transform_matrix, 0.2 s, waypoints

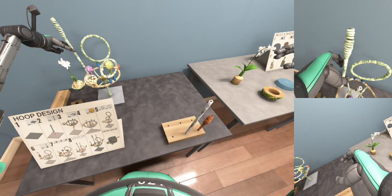R 408 -381 485, 29 79 -54, 94 -34 0, 53, tips 15 13 124, 24 81 125, 7 81 125, -10 40 66, -21 39 59. L 688 459 378, 50 -52 -69, -66 -74 7, 38, tips 15 -20 125, 24 -73 125, 6 -73 125, -10 -40 66, -21 -39 59. Base. Head 3 45. Camera 110 3 638, 66 3 -75, 4 -100 0
right matrix: 0.180 0.940 0.290 0.408 0.504 -0.342 0.793 -0.381 0.844 0.003 -0.536 0.485; gripper: 0.053; thumb: 0.015 0.013 0.124; index: 0.024 0.081 0.125; middle: 0.007 0.081 0.125; ring: -0.010 0.040 0.066; little: -0.021 0.039 0.059
left matrix: 0.552 -0.663 0.505 0.688 -0.420 -0.745 -0.519 0.459 0.720 0.074 -0.690 0.378; gripper: 0.038; thumb: 0.015 -0.020 0.125; index: 0.024 -0.073 0.125; middle: 0.006 -0.073 0.125; ring: -0.010 -0.040 0.066; little: -0.021 -0.039 0.059
base: 0.000 0.000 0.000
head: 0.044 0.784

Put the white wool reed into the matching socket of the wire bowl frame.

right matrix: 0.188 0.937 0.295 0.408 0.509 -0.350 0.787 -0.381 0.840 0.002 -0.542 0.485; gripper: 0.054; thumb: 0.015 0.012 0.124; middle: 0.007 0.082 0.125
left matrix: 0.552 -0.664 0.505 0.668 -0.420 -0.744 -0.519 0.474 0.720 0.075 -0.690 0.391; thumb: 0.014 -0.020 0.124; index: 0.023 -0.073 0.125; middle: 0.006 -0.074 0.125; ring: -0.010 -0.041 0.065; little: -0.021 -0.039 0.060
head: 0.045 0.782
